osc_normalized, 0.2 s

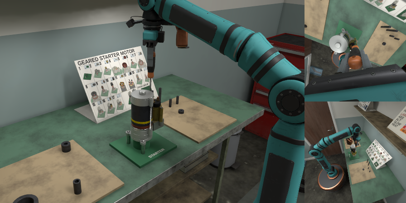R 592 -62 339, 0 -1 -100, 47 -88 1, 31. Base. Camera 8 739 654, 52 -73 -44, -80 -59 4

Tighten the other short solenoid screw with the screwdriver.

[0.001, 0.000, 0.030, 0.010, 0.003, 0.017, 0.61, 0.000, 0.000, 0.000]
